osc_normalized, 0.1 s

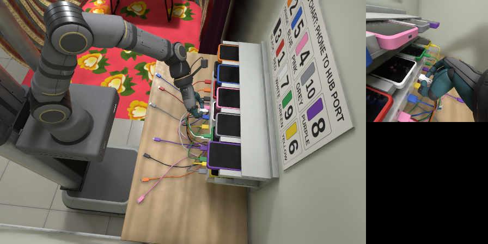R 514 79 148, 59 -5 -81, -8 -100 0, 3, tips 16 26 90, 16 47 91, 6 37 53. Base. Camera 459 -325 832, -1 46 -89, 99 10 4

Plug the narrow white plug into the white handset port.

[0.000, 0.000, 0.000, 0.000, 0.000, 0.000, 1.00, 0.000, -0.006, 0.000, 0.000, 0.000, 0.000, 0.000, 0.000, 0.000, 0.000, 0.000, 0.000]
